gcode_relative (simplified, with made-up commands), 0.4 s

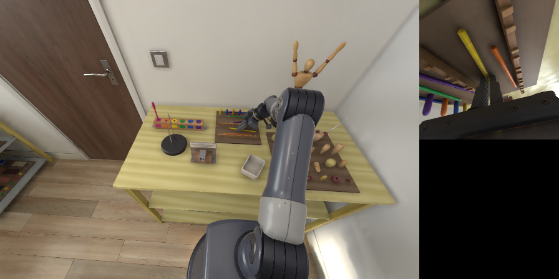R 651 34 24, 8 56 -82, -99 15 0, 7. Base. Head 4 50. Camera 19 159 662, 64 4 -77, 7 -100 0

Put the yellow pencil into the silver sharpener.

G91 G1 X0.7 Y0.3 Z9.3 A0.0 B0.0 C0.0 S0.0
